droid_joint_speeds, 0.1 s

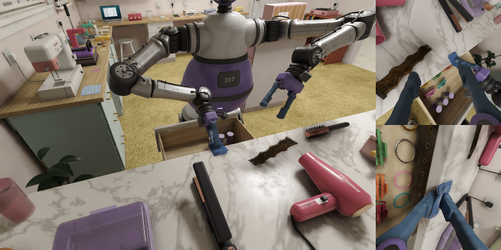R joints 78 44 -116 129 2 -78 16, 470 -168 181, 83 5 -56, 56 3 83, 6. L joints 102 39 -105 114 81 -35 -105, 495 23 327, 34 -63 -70, -24 -77 58, 70. Torso joints 130. Camera 971 -383 694, -78 16 -61, 23 97 -3

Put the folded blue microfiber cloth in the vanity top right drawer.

[0.00, 0.00, 0.00, 0.00, 0.00, 0.00, 0.00, 0.99, 0.00, 0.00, 0.00, 0.00, 0.00, 0.00, 0.00, 0.30, 0.000]
